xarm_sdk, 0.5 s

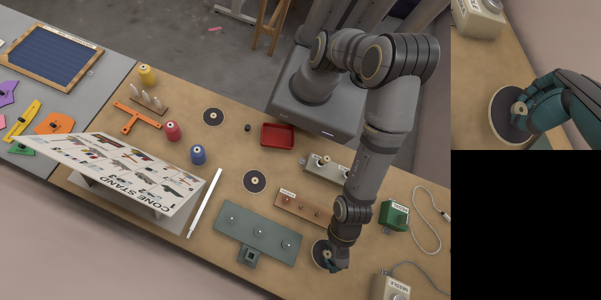R 530 224 61, 0 0 -100, 89 46 0, 18, tips 12 25 104, 18 55 105, 3 55 104. Base. Camera 620 -101 761, -35 -10 -93, -40 91 5
arm.set_servo_cartesian([529.7, 223.7, 60.8, -179.9, 0.1, 117.4])
arm.set_gripper_position(190)
arm.move_thumb(12.2, 24.6, 103.8)
arm.move_index(18.1, 55.0, 104.6)
arm.move_middle(3.5, 55.3, 104.1)
base.move(0.0, 0.0, 0.0)

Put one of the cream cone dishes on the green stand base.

arm.set_servo_cartesian([552.0, 120.4, 90.0, -179.9, 0.1, 117.9])
arm.set_gripper_position(30)
arm.move_thumb(13.3, 30.7, 102.7)
arm.move_index(17.7, 50.9, 103.7)
arm.move_middle(3.5, 54.0, 104.8)
